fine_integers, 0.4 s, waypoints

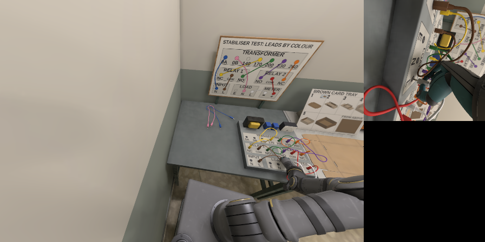R 427 -359 69, 41 -71 -57, 86 50 0, 1, tips 14 29 90, 15 47 92, 6 38 53. Base. Camera 13 178 763, 62 17 -77, 26 -97 0
42739,-35855,6904,11178,19389,-5827,125,1395,2880,8969,1527,4741,9249,558,3790,5293,0,0,0

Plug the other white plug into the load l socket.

42459,-35763,6680,11251,19491,-5872,0,1651,4042,8445,1807,3469,8451,558,3789,5299,-8,-3,0
